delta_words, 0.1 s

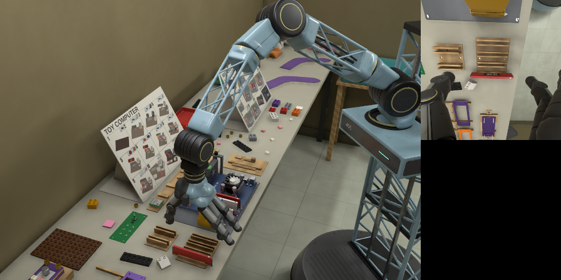R -33 912 1061, 1 100 1, 91 0 -41, 143, tips 0 -85 176, 30 124 157, 0 82 178, -30 125 157. Camera 1015, 1 50 87, 100 -1 0

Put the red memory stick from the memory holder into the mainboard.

R left 10 down 34 near 27 ccw 2 close 1t500501500i500500500m500500500r500500500
